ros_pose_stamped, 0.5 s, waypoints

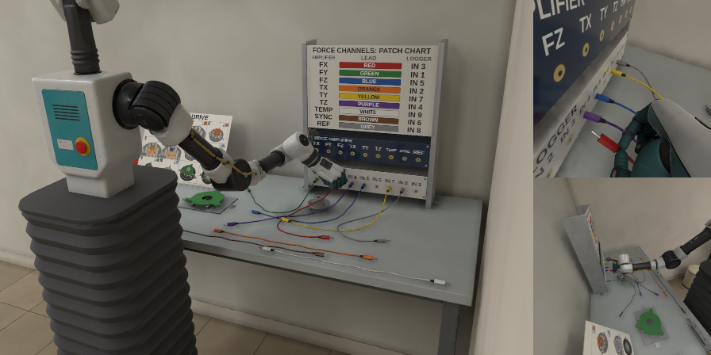R 599 -464 71, 40 -1 -92, -4 -100 -1, 0, tips 17 37 107, 19 52 108, 7 45 64, -10 42 58, -22 42 52. Base. Camera -926 -928 736, 84 40 -36, 42 -91 -5
pose: {position: {x: 0.5994, y: -0.4636, z: 0.0712}, orientation: {x: 0.978, y: -0.022, z: 0.206, w: 0.002}}
gripper: {position: 0.0000}
thumb: {thumb_x: 0.0172, thumb_y: 0.0366, thumb_z: 0.1065}
index: {index_x: 0.0189, index_y: 0.0524, index_z: 0.1083}
middle: {middle_x: 0.0069, middle_y: 0.0449, middle_z: 0.0644}
ring: {ring_x: -0.0100, ring_y: 0.0420, ring_z: 0.0576}
little: {little_x: -0.0215, little_y: 0.0415, little_z: 0.0520}
base: {forward: 0.0000, left: 0.0000, turn_left: 0.000}

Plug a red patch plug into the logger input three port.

pose: {position: {x: 0.6138, y: -0.4643, z: 0.0369}, orientation: {x: 0.978, y: -0.021, z: 0.208, w: 0.005}}
gripper: {position: 0.0002}
thumb: {thumb_x: 0.0176, thumb_y: 0.0412, thumb_z: 0.1037}
index: {index_x: 0.0196, index_y: 0.0474, index_z: 0.1053}
middle: {middle_x: 0.0068, middle_y: 0.0449, middle_z: 0.0641}
ring: {ring_x: -0.0102, ring_y: 0.0424, ring_z: 0.0572}
little: {little_x: -0.0215, little_y: 0.0415, little_z: 0.0518}
base: {forward: -0.0001, left: 0.0000, turn_left: 0.000}
